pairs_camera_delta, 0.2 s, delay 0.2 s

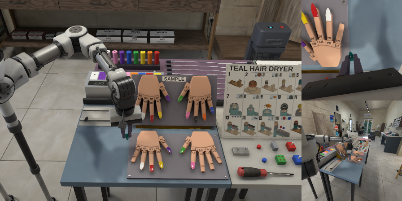R -92 128 1005, -2 77 64, -98 12 -17, 12. Base. Camera 1665, 2 -77 -64

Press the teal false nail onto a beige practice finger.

position x=+26 y=+54 z=-49 rotation rx=-0.7 ry=+22.2 rz=+17.9 grip=-12 | base forward=+0 left=+0 turn_left=+0.0
